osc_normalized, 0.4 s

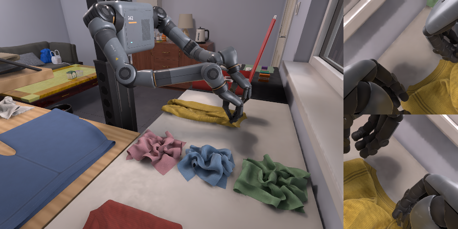R 683 -101 804, -3 -2 -100, 94 35 -4, 0, tips 16 52 118, 24 56 124, 6 58 124, -13 53 121. L 678 35 831, -8 0 -100, -98 17 8, 14, tips 16 -32 123, 25 -62 125, 6 -62 125, -14 -61 121. Base. Camera 840 -844 1199, -46 75 -47, 85 52 0

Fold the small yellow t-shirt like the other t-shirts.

[0.092, 0.002, -0.111, 0.000, 0.015, -0.041, 1.00, -0.013, -0.050, 0.032, 0.000, 0.023, 0.014, 0.000, 0.019, 0.007, 0.000, 0.007, 0.000, 0.091, 0.010, -0.052, -0.003, 0.002, 0.058, 0.34, 0.000, 0.028, 0.000, 0.002, -0.021, 0.001, 0.000, -0.030, 0.001, -0.004, -0.033, 0.000, 0.000, 0.000, 0.000]
